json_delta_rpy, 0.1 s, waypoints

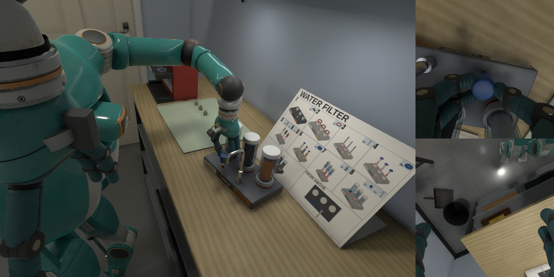R 260 -320 350, 0 0 -100, 0 100 0, 126, tips 0 -75 146, 12 74 147, -12 74 147. L 452 150 87, 0 0 -100, -71 70 0, 17, tips 0 17 145, 12 -17 147, -12 -16 146. Base. Camera 398 -478 571, -1 83 -56, 100 4 5

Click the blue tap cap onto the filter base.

{"right": {"rotation": {"roll": 0.2, "pitch": -0.1, "yaw": 0.0}}, "left": {"position": {"x": 0.0, "y": -0.3, "z": -6.8}, "rotation": {"roll": -0.7, "pitch": 0.2, "yaw": 0.0}, "grip": 0.02, "thumb": {"thumb_x": 0.0, "thumb_y": -20.0, "thumb_z": -9.0}, "index": {"index_x": 0.0, "index_y": 16.2, "index_z": -6.1}, "middle": {"middle_x": 0.0, "middle_y": 15.2, "middle_z": -5.9}}, "base": {"forward": -0.1, "left": -0.4, "turn_left": 0.0}}
